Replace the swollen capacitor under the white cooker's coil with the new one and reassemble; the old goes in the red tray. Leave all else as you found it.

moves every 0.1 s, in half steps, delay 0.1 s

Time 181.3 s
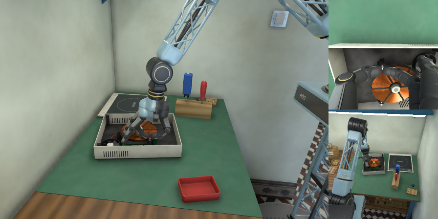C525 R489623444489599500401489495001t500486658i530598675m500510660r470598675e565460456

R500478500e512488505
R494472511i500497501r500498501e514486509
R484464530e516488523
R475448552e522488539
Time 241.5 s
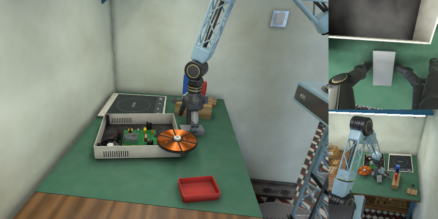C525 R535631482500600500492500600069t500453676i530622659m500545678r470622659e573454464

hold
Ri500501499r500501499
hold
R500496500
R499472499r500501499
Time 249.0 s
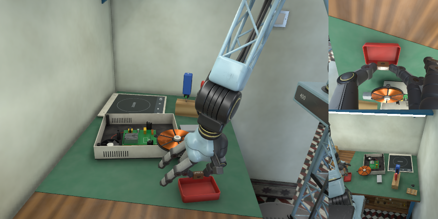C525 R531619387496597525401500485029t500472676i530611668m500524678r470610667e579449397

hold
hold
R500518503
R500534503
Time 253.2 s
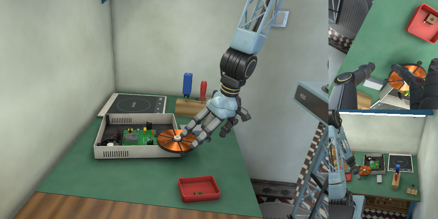C525 R553607434492599512413499450044t500465676i530623658m500532679r470624657e599429429

R537478580496482496500e538480557
R534480577496484496500e537484556
R532484574496484496500e537488553
R532484574496482496500e537488550
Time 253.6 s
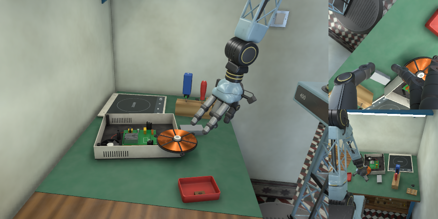C525 R561602453493599507422499438044t500465676i530623658m500532679r470624657e607425442

R533484575496482496500e534490547
R531486580496482496500e532492544
R530488584497482494500e526496541
R529490586497480494500e521498538
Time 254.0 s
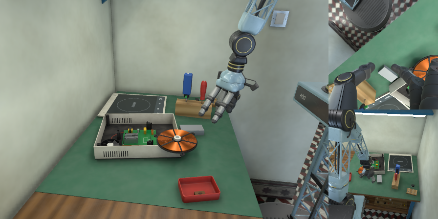C525 R568599468495600504430499429044t500465676i530623658m500532679r470624657e615424452

R526494592496480496500e511502536
R525498596496480496500e501506534
R523502598497478494500e496510541
R520504600497478494500e497514554
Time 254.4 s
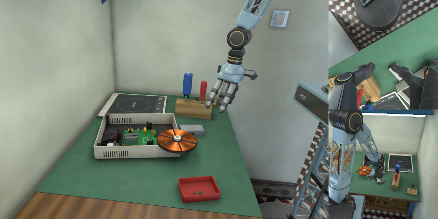C525 R574598489498600500441499419044t500465676i530623658m500532679r470624657e616425462

R519508607497478494500
R517512614497476494500
R517514617499476493500
R515516618499476493500
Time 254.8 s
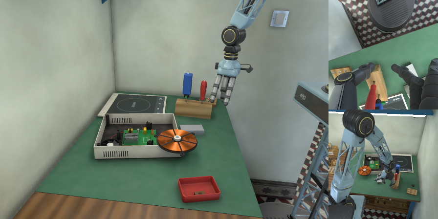C525 R578600513502600497457499410044t500465676i530623658m500532679r470624657e616430477

R515516618499476493500
R516516620500476494500
R515516618500476494500
R515518618499476493500
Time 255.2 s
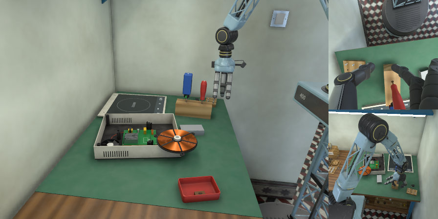C525 R582604539508600497474499403044t500465676i530623658m500532679r470624657e616439493

R505522616502476493500e484548560
R493526611502478493500e476554557
R474530594502482496500e472558552
R455536570503488497500e465558542
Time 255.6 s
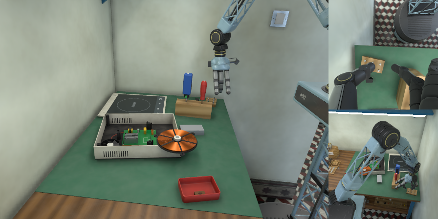C525 R581610566514599497493498400044t500465676i530623658m500532679r470624657e613451507

R441538548503492497500e456556532
R429538529
R425540519
R427540515
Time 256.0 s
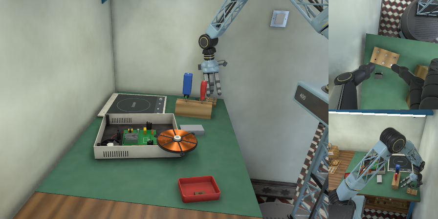C525 R567618574516599498496499400044t500465676i530623658m500532679r470624657e603463514

R434534511
R450526507
R469516504
R486506502
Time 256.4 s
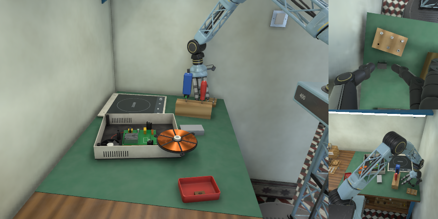C525 R556625576516599499496499400044t500465676i530623658m500532679r470624657e596472516

hold
hold
R501510499501500510500t500502500i500501498m500498500
R503520497502500520500i500502498
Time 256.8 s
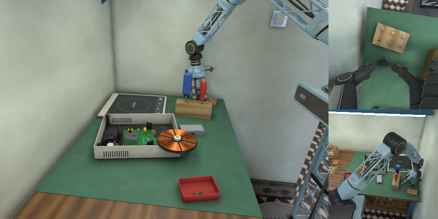C525 R556625576514599499496500400044t500465676i530623658m500532679r470624657e598471517

R506524497502500523500i500503497
R503526500500500518500i500503497
R500528500499500511500i500504496
R500526500
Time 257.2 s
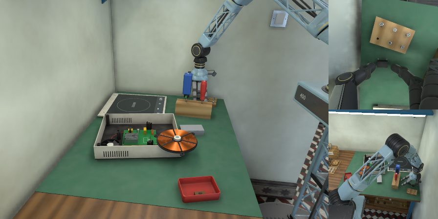C525 R556631576500600500496500400040t500467676i530621660m500530679r470624657e604472521

R501516499i500503497
hold
hold
Rt500502500m500497500
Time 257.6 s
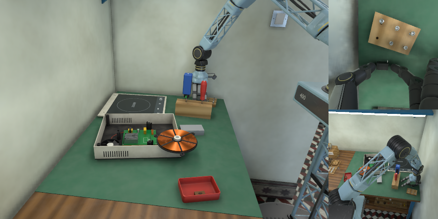C525 R556633576499600500496500400040t500467676i530620661m500530678r470624657e604473522

Rt500505500m500494500
hold
Rt500506500m500494500
Rt500506500m500493499
Rt500503499m500494498r500499501
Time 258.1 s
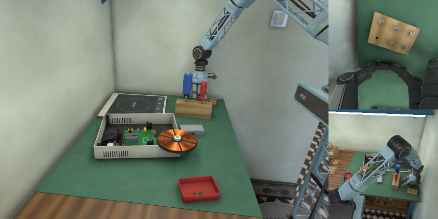C525 R556633576499600500496500400034t500472676i530620661m500529679r470624657e604473522

Rt500503499i500501499m500493498r500495504
Rt500503499i500499501m500493498r500494505
Ri500498501r500493506
Ri500499501r500494505
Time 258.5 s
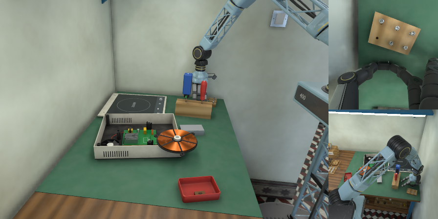C525 R556633576499600500496500400030t500473676i530618663m500526678r470620661e604473522

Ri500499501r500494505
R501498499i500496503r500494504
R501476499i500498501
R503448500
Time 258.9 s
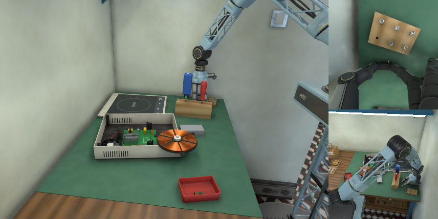C525 R556633576500600500496500400029t500473676i530615665m500526678r470612667e605472521

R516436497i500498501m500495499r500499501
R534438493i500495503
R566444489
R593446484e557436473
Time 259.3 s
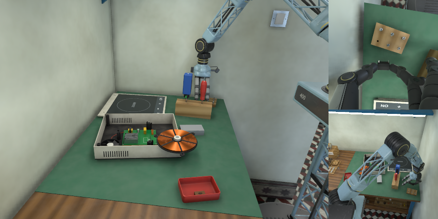C525 R564618575500600500496500400028t500474676i530611667m500525678r470611668e613460517

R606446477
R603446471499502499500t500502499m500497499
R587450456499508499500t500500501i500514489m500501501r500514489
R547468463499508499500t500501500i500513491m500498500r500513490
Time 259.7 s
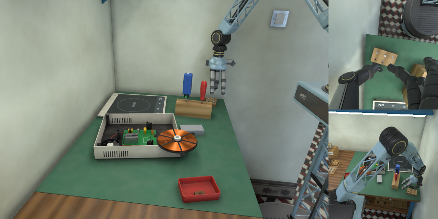C525 R584608570499600501495500400021t500476675i530611667m500520677r470611668e626446508

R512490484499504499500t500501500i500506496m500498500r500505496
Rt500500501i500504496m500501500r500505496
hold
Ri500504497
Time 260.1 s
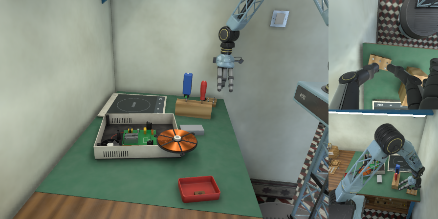C525 R587605566500600500492500400022t500476676i530622658m500521678r470624658e627444507

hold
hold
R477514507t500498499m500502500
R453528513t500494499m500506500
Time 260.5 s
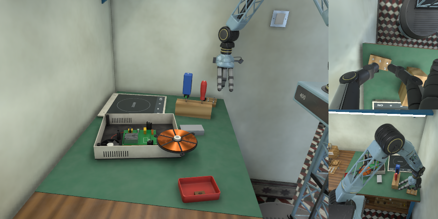C525 R587606566500600500492500400023t500476676i530625657m500522678r470624657e626446508

R434538519t500491499m500509500
R430540520t500491500m500509500
R432540521
R434538519
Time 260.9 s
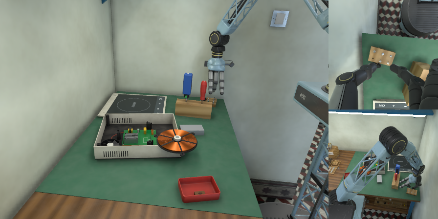C525 R573614570500600499492499400040t500468676i530624657m500531678r470624658e616455514

R447532516
R464522511
R481510506
hold
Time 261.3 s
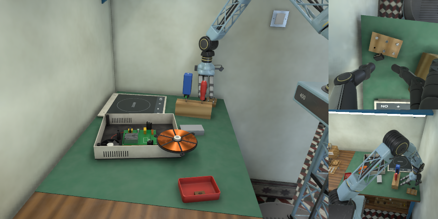C525 R562620573500600499492499400044t500466676i530624657m500533678r470624658e610462517

hold
hold
R497510503500484500500t500499500
R493520507500468500500
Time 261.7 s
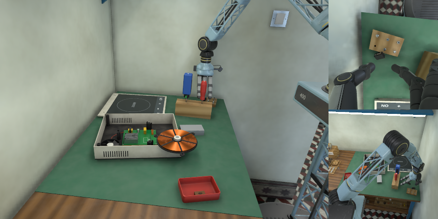C525 R562621574500600500497500400044t500466676i530624657m500533678r470624658e610462517

R491528511500460500500
R491528511500460500500
R495530507500466500500
R497530506501474501500
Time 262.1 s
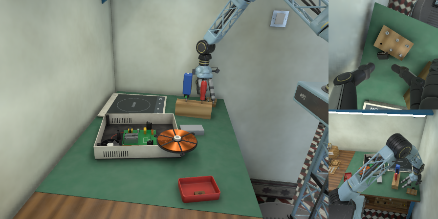C525 R560626576500600500523499403044t500465676i530624657m500533678r470624658e611468523

R503530503501486501500
R508526500
R517514501
R521504500500500500500
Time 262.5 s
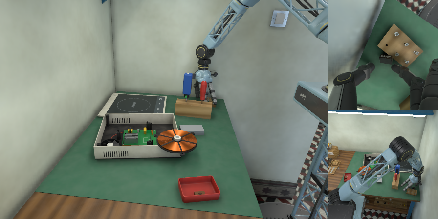C525 R561632576500600500531500405044t500465676i530624657m500533678r470624658e612472525

R521500500
R518500500
R516500499
R516498499e502494496
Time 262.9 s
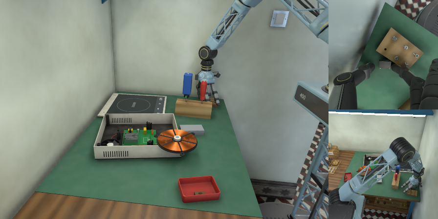C525 R566633576500600500531500405044t500465676i530624657m500532678r470624658e614471526

R510498499
hold
hold
R500504500500496500500t500501500m500499500
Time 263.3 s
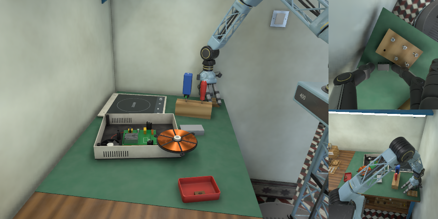C525 R567632576500600500531500405044t500465676i530624657m500532678r470624658e614470525

R500506497500494500500t500503499i500499501m500496499r500499500
Rt500504499i500496504m500494499r500496504
Ri500493506r500494505
Rt500503500i500493506m500496500r500495504
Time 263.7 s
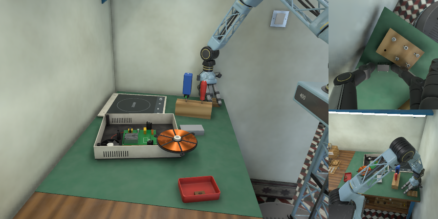C525 R567633576500600500534500406037t500468675i530621661m500528677r470619662e614470526

Rt500503500i500494505m500497500r500496503
Rt500503500m500497500r500495504
Rt500504500i500497502r500495504
Rm500497500
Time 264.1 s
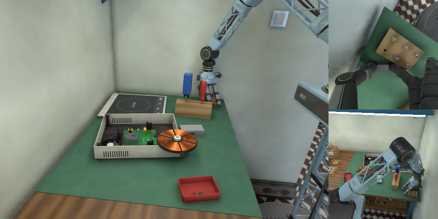C525 R567633576500600500534500406032t500470675i530615665m500525677r470615665e614470526

Rt500503500r500499500
Rt500503499i500497502m500496499r500501499
Rt500504500i500496503
Ri500496503
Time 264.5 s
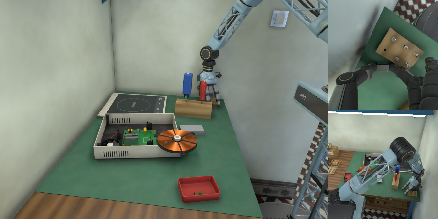C525 R567633576500600500534500406030t500471675i530613667m500524677r470610669e614470526

hold
Rt500504499i500499500m500496499
R499500499i500501499m500495499
R497496500i500500499
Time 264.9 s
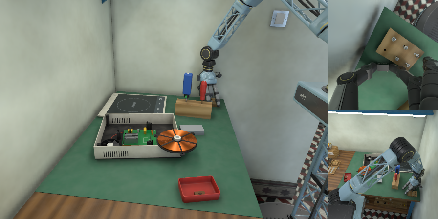C525 R567633576500600500534500406030t500472676i530609669m500524677r470610669e614470526

R496490501i500497501
R496486501
R496480498i500497502
R496476498
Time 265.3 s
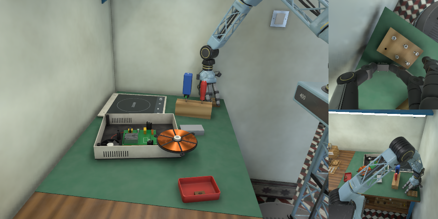C525 R566630576500600500534500406029t500472676i530606670m500525677r470610669e615469525

R497472500
R497474500
R497482500
hold
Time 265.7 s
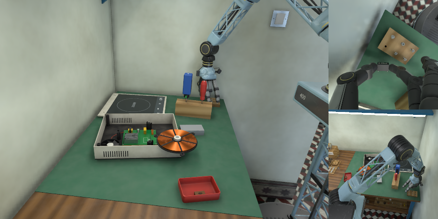C525 R566625576500600500534500406029t500472676i530606671m500525677r470610669e616466523

hold
hold
hold
hold
hold
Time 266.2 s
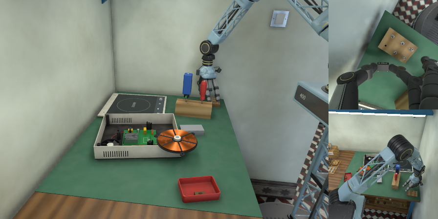C525 R566625576500600500534500406029t500472676i530606671m500525677r470610669e616466523

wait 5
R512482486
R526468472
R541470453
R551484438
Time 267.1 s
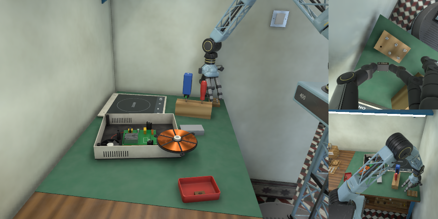C525 R571620570500600500534500406029t500472676i530606671m500525678r470610669e619459519

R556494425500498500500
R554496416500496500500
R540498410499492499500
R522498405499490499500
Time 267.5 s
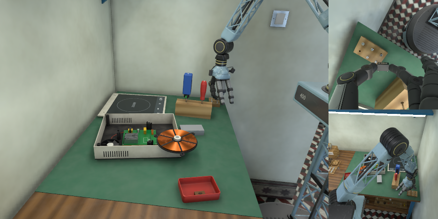C525 R582619553500600501537501407029t500472676i530606671m500525678r470610669e623450511

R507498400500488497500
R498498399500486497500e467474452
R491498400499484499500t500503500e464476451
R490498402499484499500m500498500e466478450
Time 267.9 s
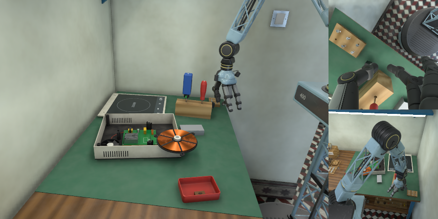C525 R582619531500600502546501411022t500475675i530606671m500520676r470610669e617443500

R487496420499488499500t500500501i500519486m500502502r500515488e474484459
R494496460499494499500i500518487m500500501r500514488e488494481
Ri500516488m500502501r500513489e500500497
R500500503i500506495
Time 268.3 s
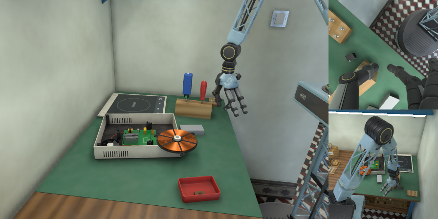C525 R580619520501600501551501414023t500475676i530624658m500521678r470623658e613441495

R499500501t500501500
hold
Rt500499500m500502500
R511504515499496501500t500495500m500505500
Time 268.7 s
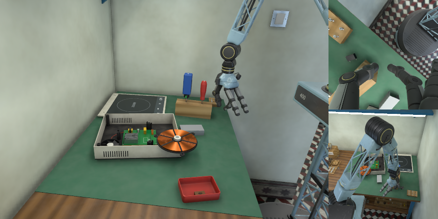C525 R580619521501600501552500414024t500475676i530625657m500522678r470625657e613441495

R522508534498490504500t500492500m500508500
R524510556495484507500t500492500m500508500
R515512570494482508500m500506500e559526565
R502510577494480508500e557532567
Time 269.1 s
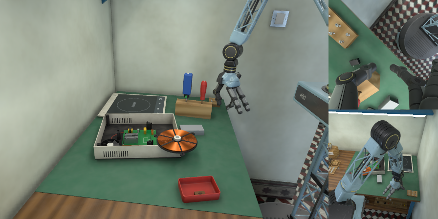C525 R584621534497600497561500421040t500467676i530625657m500531678r470625657e623445506

R473508575494478508500
R448506574494476508500e546552572
R431510552493478507500e537558569
R428512527493480507500e525558561
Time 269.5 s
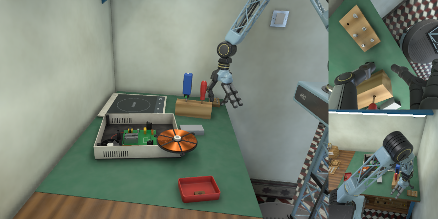C525 R574622546493599492573499432042t500467676i530625657m500531678r470625657e633455521

R440512508495484507500e516546545
R457508501498490504500e514534533
R479504497500496503500
R493502498
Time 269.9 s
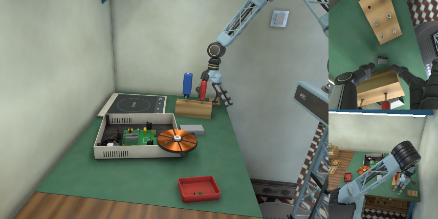C525 R565624547491599488579500438042t500467676i530625657m500531678r470625657e636463528

hold
hold
R501512499t500501500m500499500e507514510
R500524497t500503499i500499501m500496499r500499501e512526522
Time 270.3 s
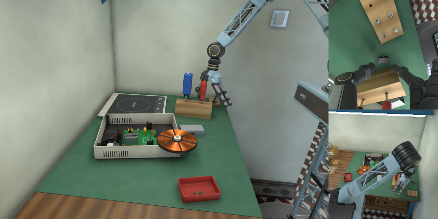C525 R565626547491599488578500438041t500467676i530625657m500531678r470625657e636464529

R501528499t500501500i500500499m500499500r500500501e509528522
R500524500t500503499i500499500m500496499e505524517
R499522499t500507499i500495504m500490498r500495504e503522516
R500516500t500501500i500501500m500499500r500499500e506518513
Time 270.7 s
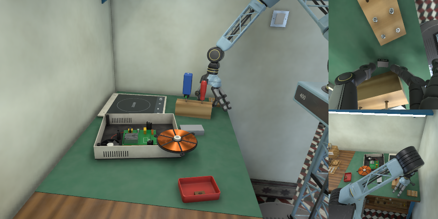C525 R565631546491599488578500438034t500470675i530623658m500527677r470623659e638470533

R500512500t500499501m500503501r500503497e508516512
R500510500t500497501r500503497e508514512
R500508500e509512510
R500506500r500503497e511512509
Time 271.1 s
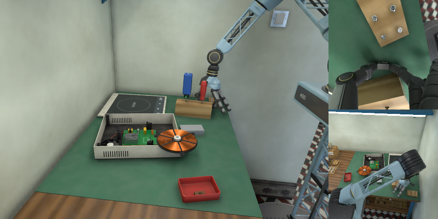C525 R564633546491599489578500438035t500470675i530625657m500529678r470618662e640473536

R500508500t500497501r500503497e511514509
Rr500503497e509514510
hold
Rt500496501
